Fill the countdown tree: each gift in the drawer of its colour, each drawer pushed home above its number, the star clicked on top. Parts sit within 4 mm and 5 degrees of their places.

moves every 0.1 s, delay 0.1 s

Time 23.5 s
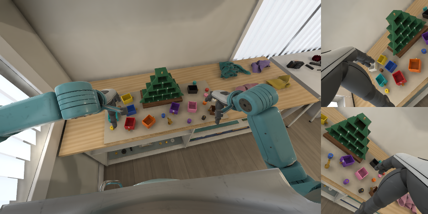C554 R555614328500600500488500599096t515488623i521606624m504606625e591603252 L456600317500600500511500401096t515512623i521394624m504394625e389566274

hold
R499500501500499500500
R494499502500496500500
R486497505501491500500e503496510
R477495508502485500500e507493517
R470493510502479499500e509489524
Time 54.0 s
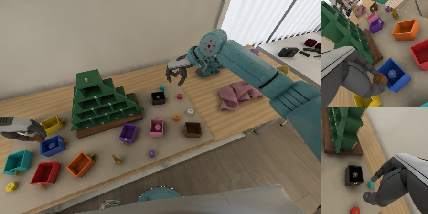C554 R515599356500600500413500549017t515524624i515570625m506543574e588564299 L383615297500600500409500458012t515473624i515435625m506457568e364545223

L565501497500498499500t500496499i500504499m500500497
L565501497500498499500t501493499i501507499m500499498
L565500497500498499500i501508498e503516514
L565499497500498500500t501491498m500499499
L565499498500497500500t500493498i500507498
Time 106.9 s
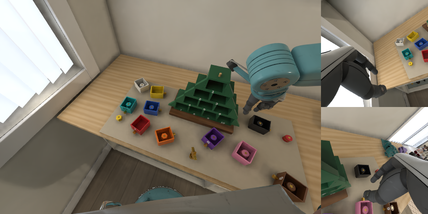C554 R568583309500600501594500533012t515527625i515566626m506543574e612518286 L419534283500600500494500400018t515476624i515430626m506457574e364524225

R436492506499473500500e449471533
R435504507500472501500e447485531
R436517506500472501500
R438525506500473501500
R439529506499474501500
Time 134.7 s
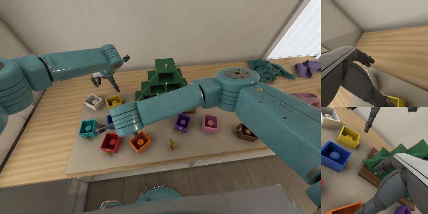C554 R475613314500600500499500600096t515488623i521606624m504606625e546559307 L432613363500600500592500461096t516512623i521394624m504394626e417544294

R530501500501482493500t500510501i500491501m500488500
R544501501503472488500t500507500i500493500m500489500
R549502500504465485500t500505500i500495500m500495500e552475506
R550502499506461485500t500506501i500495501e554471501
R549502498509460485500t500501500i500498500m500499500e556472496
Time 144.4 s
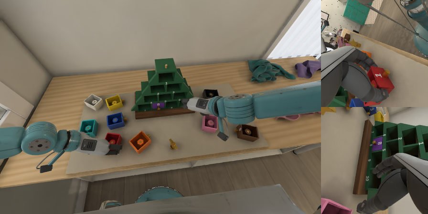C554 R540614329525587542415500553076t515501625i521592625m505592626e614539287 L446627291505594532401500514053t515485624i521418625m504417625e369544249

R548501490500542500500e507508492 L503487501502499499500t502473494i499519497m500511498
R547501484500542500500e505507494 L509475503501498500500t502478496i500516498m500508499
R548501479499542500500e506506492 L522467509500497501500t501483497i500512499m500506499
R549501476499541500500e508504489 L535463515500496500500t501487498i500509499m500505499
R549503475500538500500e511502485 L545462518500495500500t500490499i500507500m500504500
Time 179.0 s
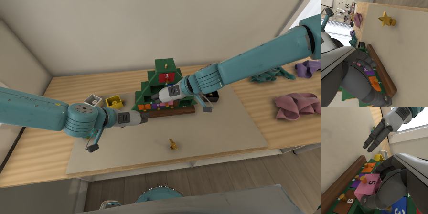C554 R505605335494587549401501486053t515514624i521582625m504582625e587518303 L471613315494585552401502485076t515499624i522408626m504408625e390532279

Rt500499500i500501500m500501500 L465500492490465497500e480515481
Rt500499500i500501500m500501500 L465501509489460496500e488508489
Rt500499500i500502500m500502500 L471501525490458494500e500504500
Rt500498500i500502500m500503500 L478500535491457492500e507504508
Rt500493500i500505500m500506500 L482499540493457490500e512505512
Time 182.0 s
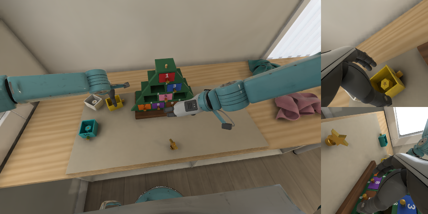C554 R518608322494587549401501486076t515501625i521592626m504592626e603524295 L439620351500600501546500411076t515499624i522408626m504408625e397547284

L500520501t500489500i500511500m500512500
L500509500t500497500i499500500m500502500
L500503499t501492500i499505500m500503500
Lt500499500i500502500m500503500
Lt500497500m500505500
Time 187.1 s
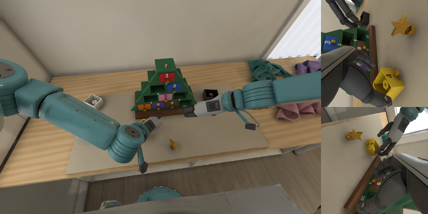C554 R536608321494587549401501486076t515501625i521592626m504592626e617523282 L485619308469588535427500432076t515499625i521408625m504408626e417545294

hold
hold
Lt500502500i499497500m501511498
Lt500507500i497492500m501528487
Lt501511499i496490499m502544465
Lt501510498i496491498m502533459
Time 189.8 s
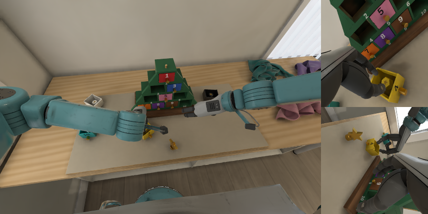C554 R536608322494587549401501486076t515501625i521592626m504592626e617524282 L480620313500600500514500401016t515475624i516432625m506456574e411559289

L501504500501503500500
L501505500501503500500t500495500i500505500
L501505500501503500500t500495499i501506499m500500499
L500505500501504500500t499500500i500501500m500501500
L500506500501504500500t500497499i500504499
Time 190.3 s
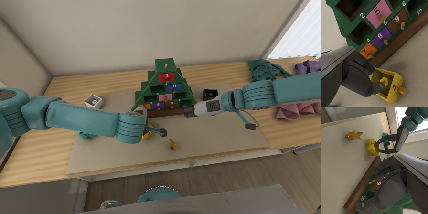C554 R536608322494587549401501486076t515501625i521592626m504592626e617524282 L481622313500600502508502400006t515468624i516439625m506456574e410559288

L500505500501503499500t501488497i502512496m500500498
L500505500502503499500t500501500i500499500m500499500
L500505500501503500500t500503501
L500506500m500500501
L501506500500500500500t500502501i499497501
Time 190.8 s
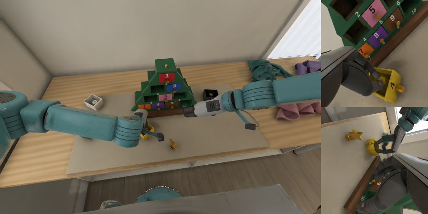C554 R536608322494587549401501486076t515501625i521592626m504592626e617524282 L481624313500600504503504400003t515466623i516441624m506456574e409560287

L501505500
L500503500
hold
L499501499500497500500
L499501499500493500500e506501502
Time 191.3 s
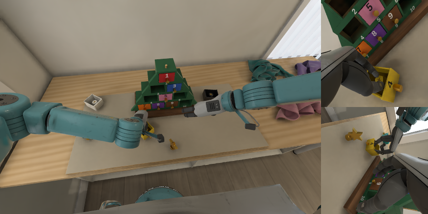C554 R536608322494587549401501486076t515501625i521592626m504592626e617524282 L481626313500600504503504400006t515468624i515439625m506456574e410562287

L499501499500491500500
L499501498500491500500
L500501498500494500500
L500501499
L500498500
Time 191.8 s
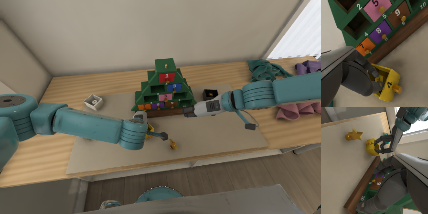C554 R536608322494587549401501486076t515501625i521592626m504592626e617524282 L480626313500600504516504401006t515468624i515438625m506456574e413563287

L499494500
L500487500
L500480500
L500484501
L500493500
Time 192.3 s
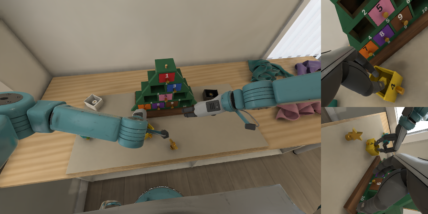C554 R536608322494587549401501486076t515501625i521592626m504592626e617524282 L480621312500600504516504401006t515468624i515438625m506456574e412561288

hold
hold
hold
Lt500503501i500495501m500500502
Lt499515502i499482502m499500515
Lt500530501i501469501m498482538
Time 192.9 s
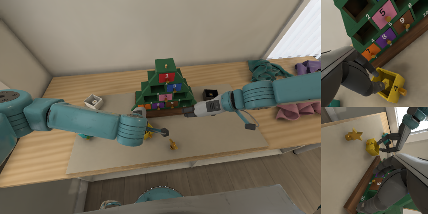C554 R536608322494587549401501486076t515501625i521592626m504592626e617524282 L480620312500600504516504401009t515470625i515435626m506456576e412560288

Lt500536498i505465498m497449545
Lt501529497i505475497m499445532
Li505487497m500459511
Lm501480501
Lm500492499
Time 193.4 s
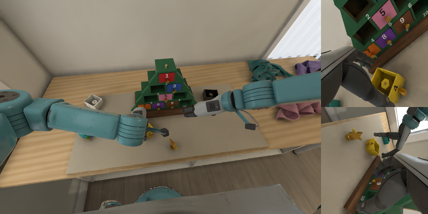C554 R536608322494587549401501486076t515501625i521592626m504592626e617524282 L480620312500600504516504401096t515511623i521396624m504399626e412561288

Li500499500
L500499500499502501500t499493501i500508501m500502499
L501492500499508504500t499491501i500510501m500509500
L503487499499516508500t500492501m500512500e502480507
L506488496500526513500t500495500i500505500m500506500e505475509
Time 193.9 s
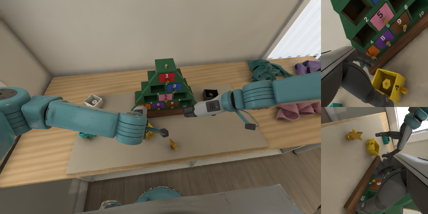C554 R536608322494587549401501486076t515501625i521592626m504592626e617524282 L481617312494600503504503400085t515503624i521404625m504403625e412556290

L509493493500533516500t500496500i500504500m500505500e507477509
L509498491502535517500t500495501i500505501m500502500e509481507
L508502491505535517500t500485501i499511501m500506500e510482506
L507505492507533515500t500499500i499500500m500501500e508485505
L505509494507530513500i500497499e506491503
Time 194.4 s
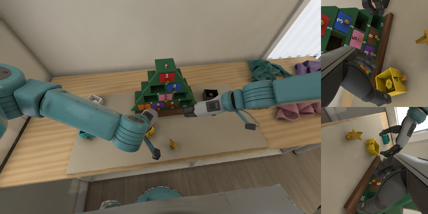C554 R536608322494587549401501486076t515501625i521592626m504592626e617524282 L484615309472594518449502414066t515492625i521413626m504409625e416547293

L502512496505522509500e503497501
L500511498504514505500e501500500
L500507499502507503500i500499500
hold
L500500500500500500500
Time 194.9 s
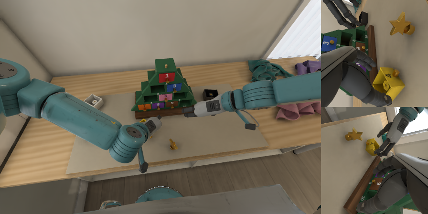C554 R536608321494587549401501486076t515501625i521592626m504592626e617524282 L485620308468588534426499433075t515498625i521408625m504408625e418545294

hold
hold
L500513500500499499500t500498500i500504500m500503500
L500525500t500492500i500510500m500509500
L500521499t500489500i500512500m500512500
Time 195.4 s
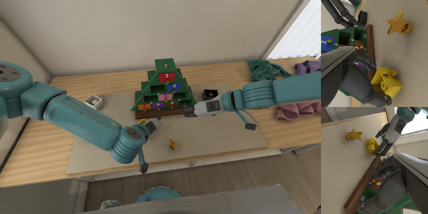C554 R536608322494587549401501486076t515501625i521592626m504592626e617524282 L485625308468588534426500432069t515495625i521412625m504411625e418549293

L500510499t500490500i500506500m500505500
Lt500497500i500504500m500505500
L500501500t500497500i500504500m500502500
L500501500501500501500t501484498i500512499m500506499
L500498500502501501500t503470494i500519497m500510498
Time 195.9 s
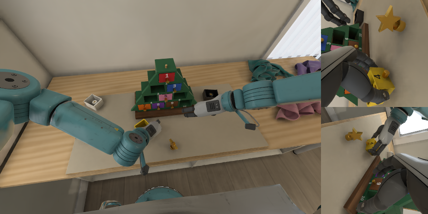C554 R536608322494587549401501486076t515501625i521592626m504592626e617524282 L485627308468588535426500433054t515488625i521420625m504419625e418551293

L501486500502505501500t503468493i499521496m500511498e499486502
L502473502501511501500t502470494i499522496m500512498e492472502
L505464505501522501500t502476495i499518497m500511498e483459499
L509462510501531500500t501481497i500514498m500508499e478451495
L511464515501532500500t501486498i500511499m500506499
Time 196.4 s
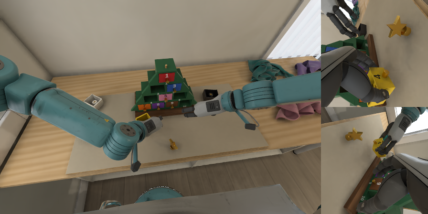C554 R536608322494587549401501486076t515501625i521592626m504592626e617524282 L487616310476587544412500452052t515487624i521420625m504420625e415541293

L510470518500527500500t500490499i500508499m500504499
L505480520500518500500t500492499i500506499
L501490519500510499500t500493500i500505500m500503500
L499496512500504499500t500491500i500506500
Lt501487499i500508499m500504499
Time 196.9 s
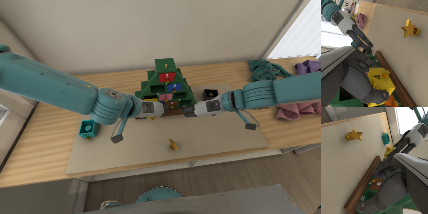C554 R536608321494587549401501486076t515501625i521592626m504592626e617523282 L490604319494586550401501486054t515489624i521420625m504420626e409522290

Lt501485499i500509499m500505499
Lt501484498
Lt501485498
hold
L501501501501500500500t500487499
L503502504503501501500t500488499i500508499
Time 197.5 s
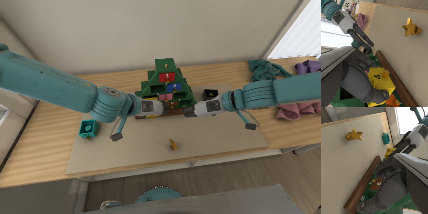C554 R536608321494587549401501486076t515501625i521592626m504592626e617523282 L490604320494586550401501486053t515489624i521421625m504420626e409522290

L502502509t500489499i500507499m500504499
L500501513
L498500517
L498500519e506494501
L498500521501499500500
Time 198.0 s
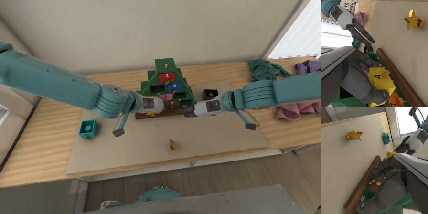C554 R536608321494587549401501486076t515501625i521592626m504592626e617523282 L491605325494585552401500487054t516490624i521421625m504421625e410522290

L498500519t499485499i499507500
L498499513t499486499
hold
Li500508499m501504499
L501500500
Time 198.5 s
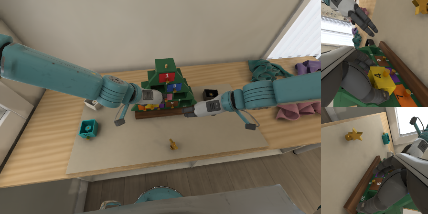C554 R536608321494587549401501486076t515501625i521592626m504592626e617524282 L489605333493585553401500486053t515489624i521421626m504420625e412521291

Lt500488499i500507499
Lt500494500i500503500m500502500
L500500501t500499500i500499500m499500500
Lt500501500m500499500
Lt500501500i500498500m500498500
Lt500501500i500498500m500497500
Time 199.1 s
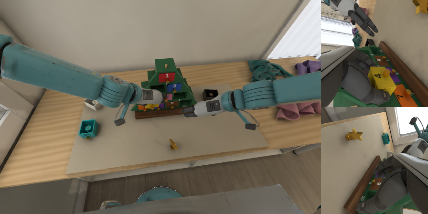C554 R536608321494587549401501486076t515501625i521592626m504592626e617523282 L489605333493585553401500486056t515491624i521420626m504420625e412521291

Lt500502500i500497500m500497500
Lt500508500i500490500m500491500
Li500489500m500490500
L501501492t500504500
L502503477
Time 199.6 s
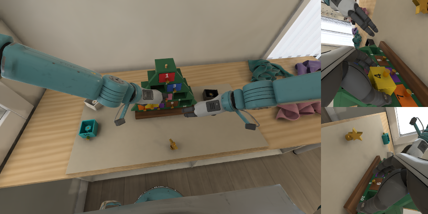C554 R536608321494587549401501486076t515501625i521592626m504592626e617523282 L489605333493585553401500487072t516498625i521410626m504411625e412521291

L497505469
L487507471
L479508479
L474508485
L478505495e483499490
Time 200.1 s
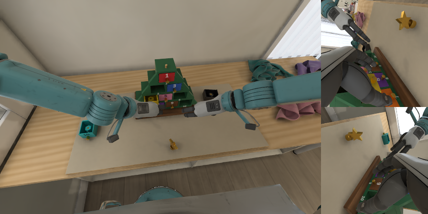C554 R536608321494587549401501486076t515501625i521592626m504592626e617523282 L485607320493585553401501486076t515499625i521407626m504408625e404526288

L488503506e495496496
L496501514
L498500517
L499500517
L499500515
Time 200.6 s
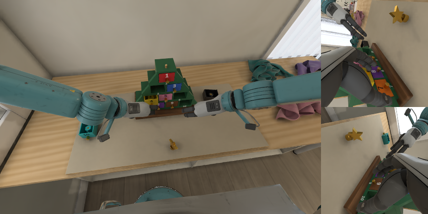C554 R536608321494587549401501486076t515501625i521592626m504592626e617523282 L479609323493585553401500486076t515499625i521407626m504408625e400525286

L499499511
L499499506
L500500499
L501500491
L497498486499499500500
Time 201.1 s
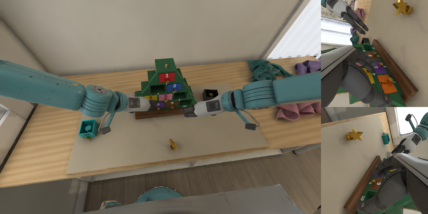C554 R536608321494587549401501486076t515501625i521592626m504592626e617524282 L478609327493585553401500487076t515499625i521407626m504408625e400525286

L488494487498497500500
L474489497495492499500
L458484512491485498500e479477479
Re500500501 L448482524489480497500e477478475
L444483529487477495500e480482476
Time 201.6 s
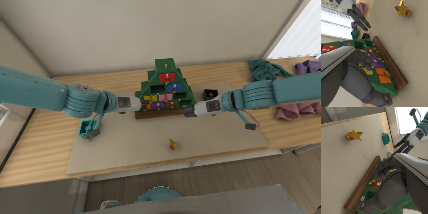C554 R536608322494587549401501486076t515501625i521592626m504592626e617524282 L467605325488588545403500475076t515499625i521407626m504408625e393519280

L442490531486475493500e484491481
L442499532487474492500e483506485
L442510531487474491500e482523489
L443520529488475490500e482539492
L445526527490477490500e486542494
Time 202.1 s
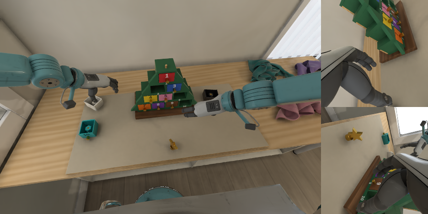C554 R536608322494587549401501486076t515501625i521592626m504592626e617524282 L433603342488598513428501431076t515499625i521407626m504408625e381524270

L448529525492479491500e493538498
L458529520495484493500e499530501
L473529513497489495500e503524505
L486521508499494497500e504515505
L495510503e502507502
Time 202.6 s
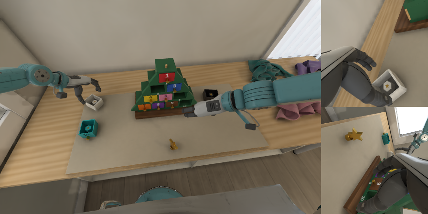C554 R536608321494587549401501486076t515501625i521592626m504592626e617523282 L413618351500600500451500413076t515499625i521407626m504408625e381539270

L500502501
hold
hold
hold
L499511499t500498500i500502500m500503500
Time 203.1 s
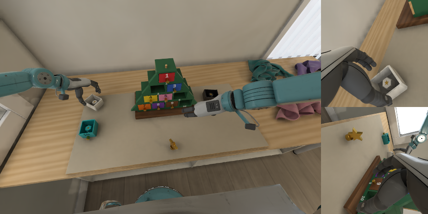C554 R536608321494587549401501486076t515501625i521592626m504592626e617524282 L412620352500600500452500412076t515499625i521407626m504408625e381539270

L499522498500500501500t500492500i500508500m500509500
L499519498t500488500i500511500m500512500
L500509500t500497500i499500500m500502500
Lt500492500i500505500m500502500
L500501500t501480498i500513499m500507499
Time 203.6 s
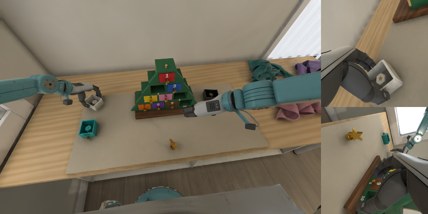C554 R536608322494587549401501486076t515501625i521592626m504592626e617524282 L412627351499600500452500412060t516490625i521414626m504416625e382544271

Lt502467493i500523497m500512498
Lt502468492i499521496m500512497
Li499522496m500514497
L500498500500499500500t501474494i499519497m500512498
L502493499500498500500t501479496i500515498m501510499
